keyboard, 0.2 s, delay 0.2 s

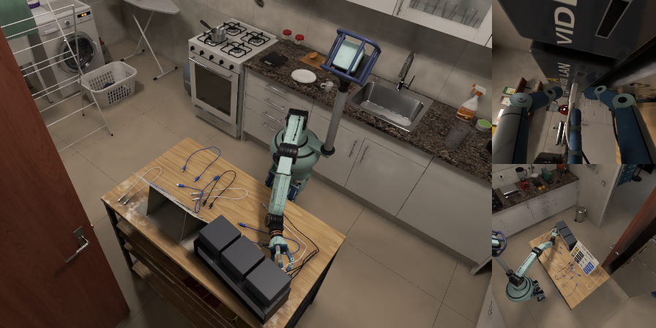R 250 1426 738, 9 -1 -100, 31 95 1, 37, tips 0 -28 146, 22 13 146, -20 16 146. Base. Camera 1574, 4 72 69, 100 -6 0

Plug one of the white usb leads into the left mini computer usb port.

> d1 r2 w12 z14
